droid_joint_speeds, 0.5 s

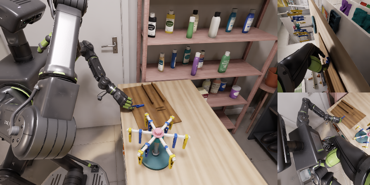R joints 115 38 -56 106 -25 100 -111, 173 -91 526, -82 1 -57, 42 68 -60, 49, tips 15 15 124, 21 79 125, 4 79 125, -12 80 122, -27 82 110. L joints 37 72 -82 125 -24 -30 23, 424 239 30, 77 23 -60, -28 96 1, 14, tips 15 -27 124, 15 -68 126, 6 -44 74, -10 -40 66, -21 -39 59. Torso joints 456. Base. Camera 437 -623 759, 3 81 -59, 100 -2 2

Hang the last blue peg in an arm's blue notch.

[0.00, 0.00, 0.00, 0.00, 0.00, 0.00, 0.00, 0.48, 0.000, 0.000, 0.000, 0.000, 0.000, 0.000, 0.000, 0.000, 0.000, 0.000, 0.000, 0.000, 0.000, 0.000, 0.000, -0.06, -0.03, 0.01, -0.05, -0.09, 0.01, 0.05, 0.85, 0.000, 0.000, 0.000, 0.000, 0.000, 0.000, 0.000, 0.000, 0.000, 0.000, 0.000, 0.000, 0.000, 0.000, 0.000, 0.000, 0.000, 0.000, 0.000]
